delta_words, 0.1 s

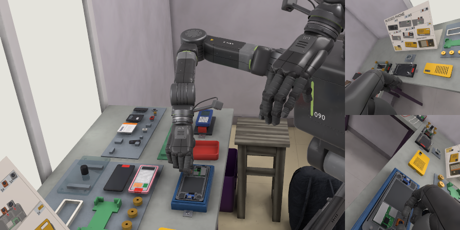R 4 628 887, 5 100 -1, -20 0 -98, 5, tips 18 33 107, 18 62 108, 6 44 72, -10 41 62, -22 40 56. L 198 317 644, 0 100 0, 84 0 55, 96, tips 15 12 123, 21 -106 124, 4 -106 125, -13 -107 122, -28 -104 102. Base. Camera 660, -3 45 89, 100 7 0

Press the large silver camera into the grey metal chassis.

R left 2 up 17 away 4 cw 4 open 7t499495499i499504499m500500502r500500501l500500502 L right 0 tipaway 0 B500500500
